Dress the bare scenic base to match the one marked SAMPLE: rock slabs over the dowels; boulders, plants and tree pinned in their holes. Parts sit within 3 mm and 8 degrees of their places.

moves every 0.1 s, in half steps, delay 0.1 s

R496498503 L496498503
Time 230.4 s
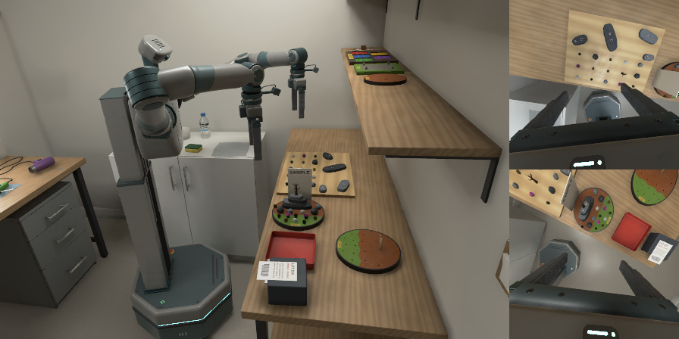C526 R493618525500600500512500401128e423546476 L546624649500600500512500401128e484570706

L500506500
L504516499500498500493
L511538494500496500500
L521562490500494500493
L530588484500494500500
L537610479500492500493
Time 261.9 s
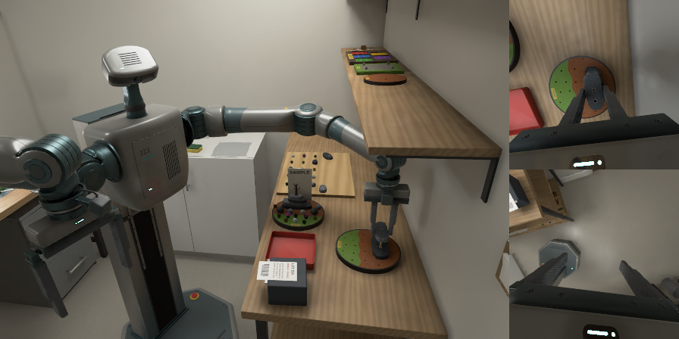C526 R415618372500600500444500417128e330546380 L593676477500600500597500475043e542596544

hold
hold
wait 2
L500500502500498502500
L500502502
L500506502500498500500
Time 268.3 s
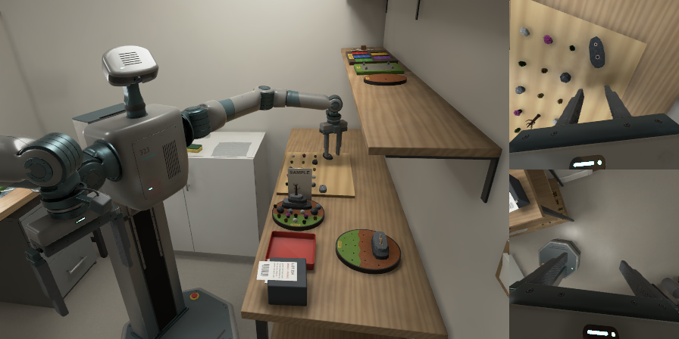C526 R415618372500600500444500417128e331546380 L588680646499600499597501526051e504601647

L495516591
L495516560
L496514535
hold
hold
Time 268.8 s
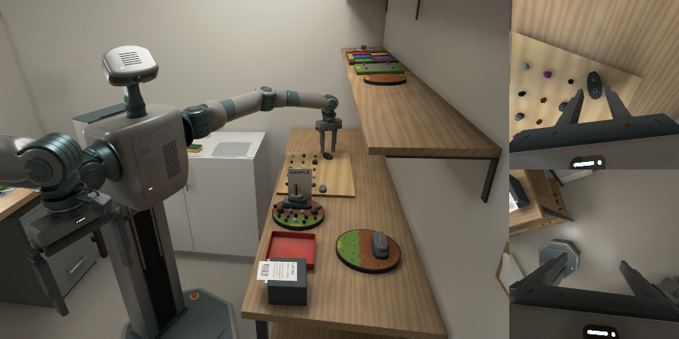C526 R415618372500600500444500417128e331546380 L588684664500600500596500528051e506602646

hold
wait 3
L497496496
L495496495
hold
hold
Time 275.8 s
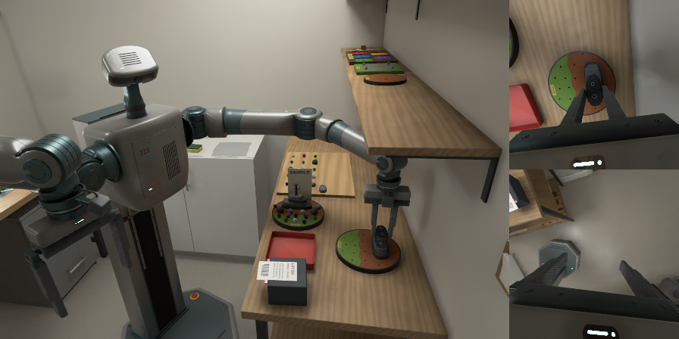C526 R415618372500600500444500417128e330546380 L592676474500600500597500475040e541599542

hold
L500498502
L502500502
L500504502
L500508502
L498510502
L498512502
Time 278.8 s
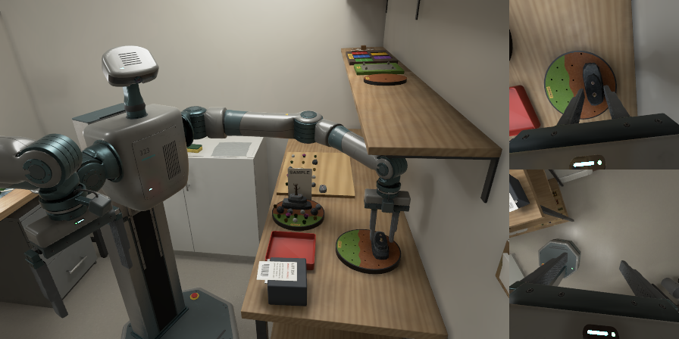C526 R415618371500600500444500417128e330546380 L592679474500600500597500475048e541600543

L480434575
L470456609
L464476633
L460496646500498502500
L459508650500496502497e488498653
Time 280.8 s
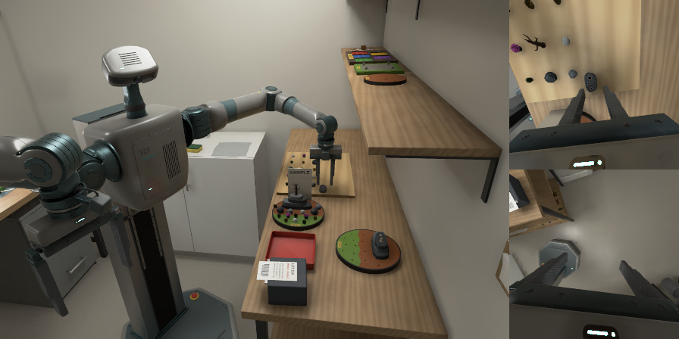C526 R415618372500600500444500417128e330546380 L565683575500600499598500481045e512600640

hold
L498500502
hold
hold
L498498500
hold
hold
L498498498
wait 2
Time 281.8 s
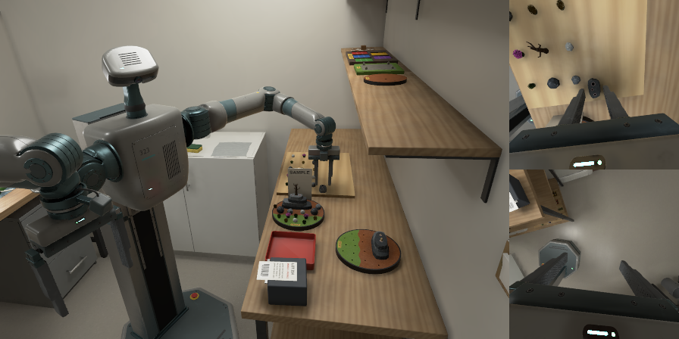C526 R415618372500600500444500417128e331546380 L565684578500600500598500481045e510601642

hold
L498508498
L498518500
L498526500
L498526500
L498522500
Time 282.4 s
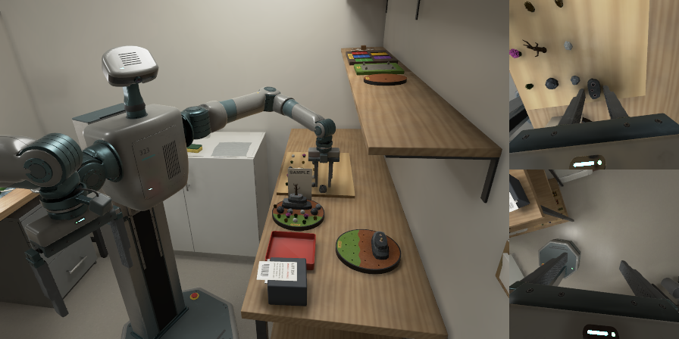C526 R415618372500600500444500417128e330546380 L565687578500600500598500481045e510601641

L498516500
L498510500
L498504500500498500494
hold
hold
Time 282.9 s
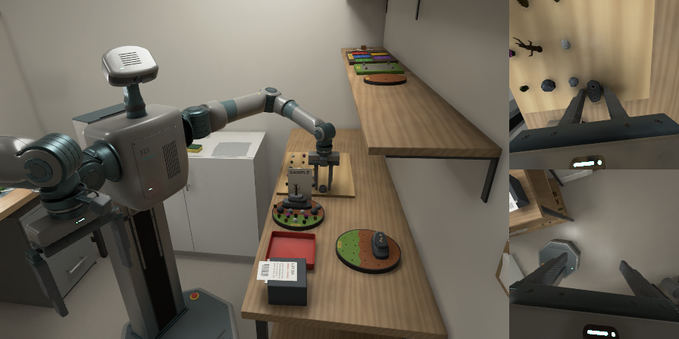C526 R415618372500600500444500417128e330546380 L565691578500600500598500481043e511602641

L498498500500500500494
hold
L498498500500500500494
hold
hold
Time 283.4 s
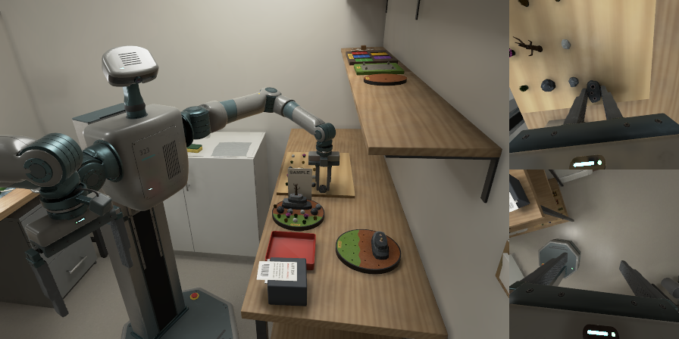C526 R415618372500600500444500417128e330546380 L565691578500600500598500482032e511602641

L498496500
L498490498
L499480494
L503466483500504500500
L508456468500508500500
L514452442500518500500
L520454421500532500500
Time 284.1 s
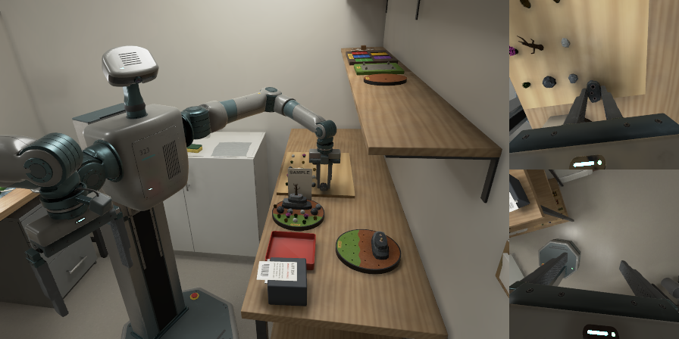C526 R415618372500600500444500417128e330546380 L565686575500600500598500480032e512601640

Re506498499 L524460402500552500500e562484427
L529468393500570500500e566482416
L530474387500590500500e567486410
L530480387500606498500e563486403
L527484385500620498500
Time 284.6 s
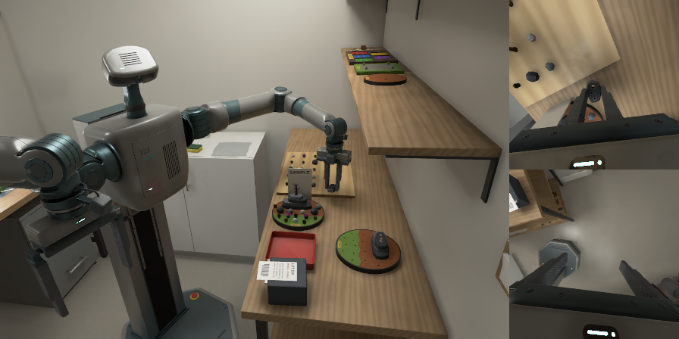C526 R415618372500600500444500417128e331546380 L571679556499600500583501444032e524598625

L529488385500628498500
L529488385500632498500
L529490385500634500500
L529490385498636500500e540496391
L529490385498636500500e537498385
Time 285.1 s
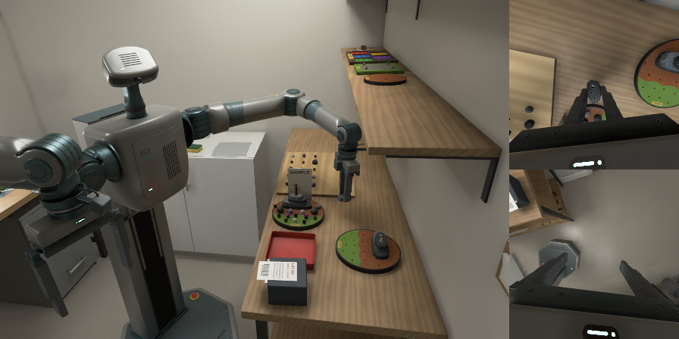C526 R415618372500600500444500417128e330546380 L578677531500600501505501400032e536597604

L530490387498636498500e533496382
L530490387500636498500e528500377
L530490387500634498500e521504376
L529490385500630498500e515504373
L530494387498618498500e509508374
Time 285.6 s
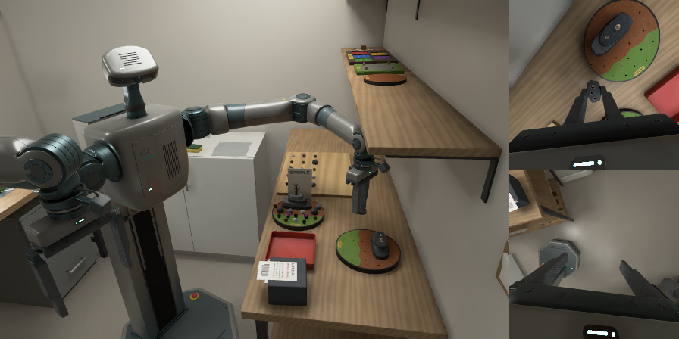C526 R415618372500600500444500417128e330546380 L584675506499600501419500442032e542597580

L528496391498604498500e503510373
L526496401498586498500e498512380
L523500414500568498500e491514390
L518502432500548498500e490512404
L514506444500530498500e489510421
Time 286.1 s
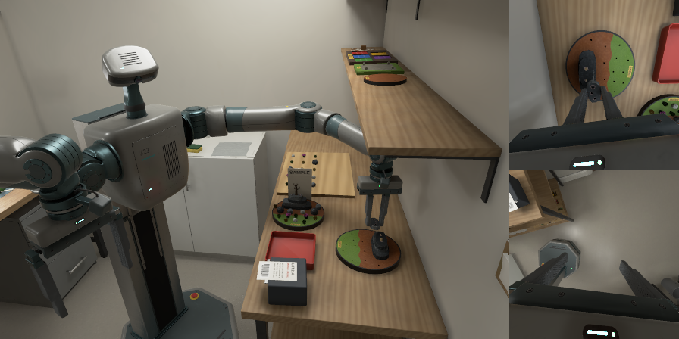C526 R415618372500600500444500417128e330546380 L590674484499600500401499511032e543598554

L509508464
L506510477
hold
hold
hold
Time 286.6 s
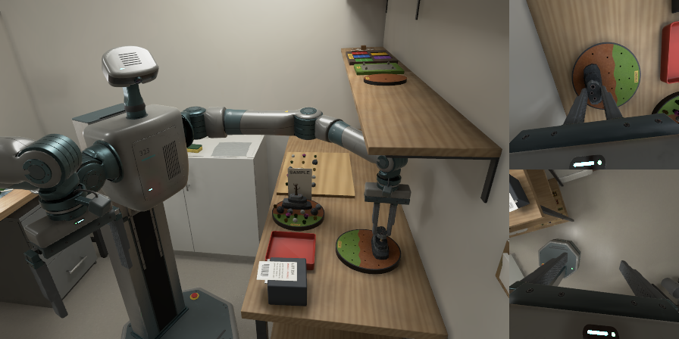C526 R415618372500600500444500417128e330546380 L593676475500600500403500525032e541600543

hold
hold
hold
L499498504
L499498506
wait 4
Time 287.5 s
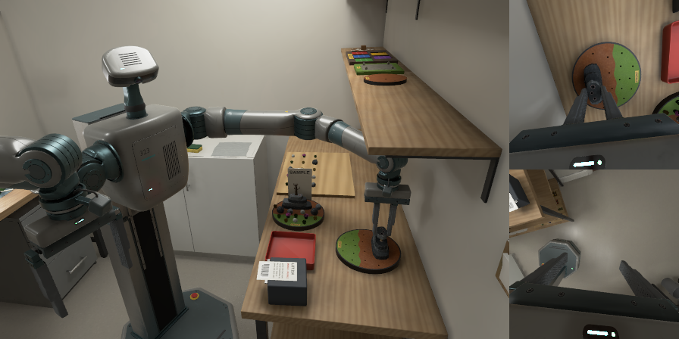C526 R415618372500600500444500417128e330546380 L593676475500600500403500524032e541600543

L498500502
L498502502500502500500
L499506504
L499508504
L498508502
L498508502
L498508502
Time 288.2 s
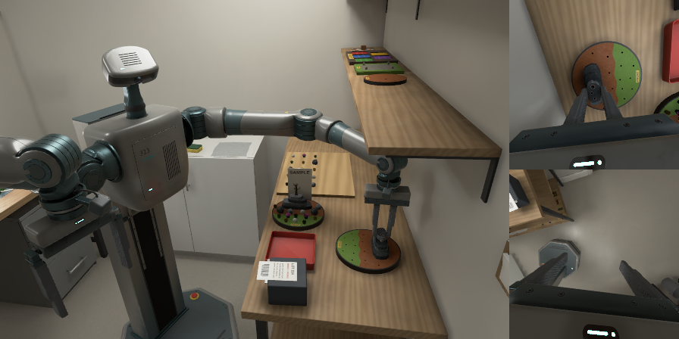C526 R415618372500600500444500417128e330546380 L593678476500600500403500525032e541601543

L498508502
L498508502
L498508502
L498506502
hold
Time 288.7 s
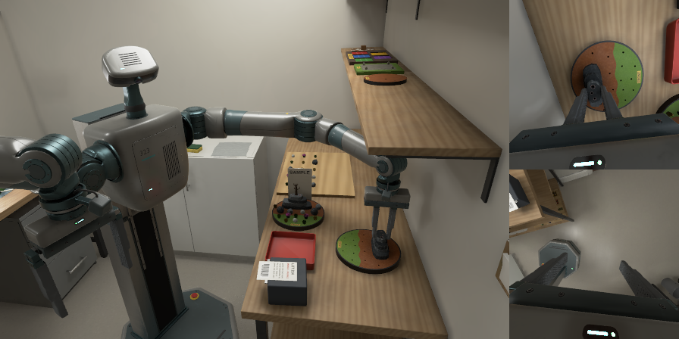C526 R415618372500600500444500417128e330546380 L593680476500600500403500525032e541602543

hold
L498500502500500500510
L498500502500500500508
hold
hold
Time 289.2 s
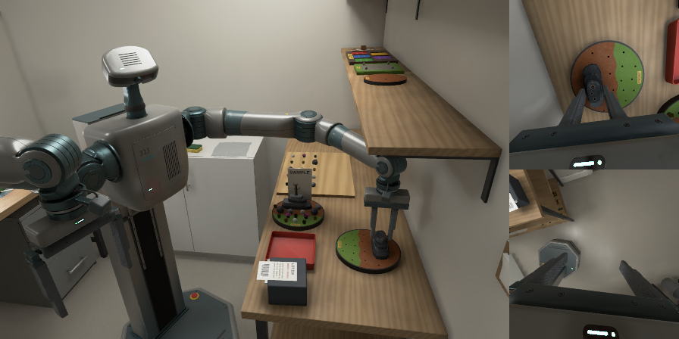C526 R415618372500600500444500417128e330546380 L593681475500600500403500525042e541602543

L498490502
L499478504
L499458506
L496436513498498500500
L492426532500494500500
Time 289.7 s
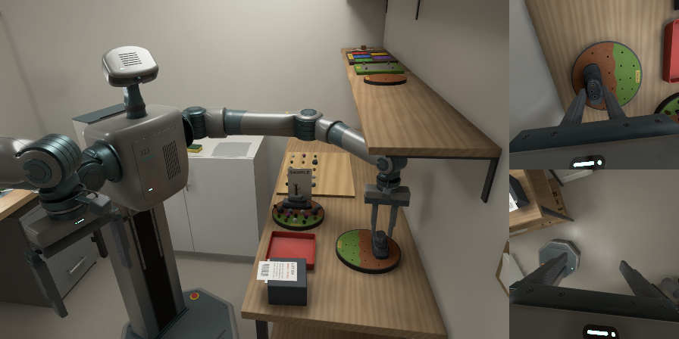C526 R415618372500600500444500417128e330546380 L593676476500600500403500525040e541601543

L486432564500490500500
L478450598500484500500e510468608
L471472626498478500500e508474637
L466490643498472502500
L463506651500466502500
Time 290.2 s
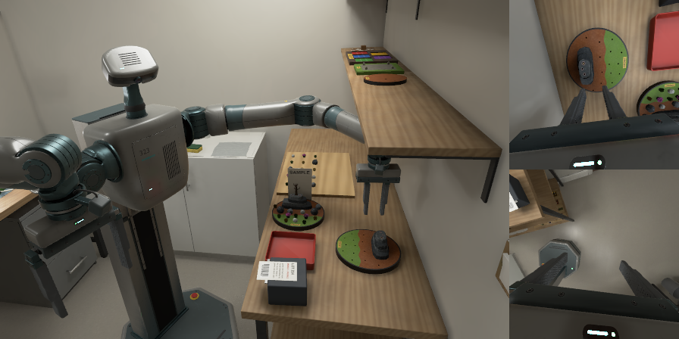C526 R415618372500600500444500417128e330546380 L589665492501600500401501515040e543594562

L461514652500462502497
L459522650500458502500
L457524649500458502500
L455526649500458502500e457510636
L454524647500458502500
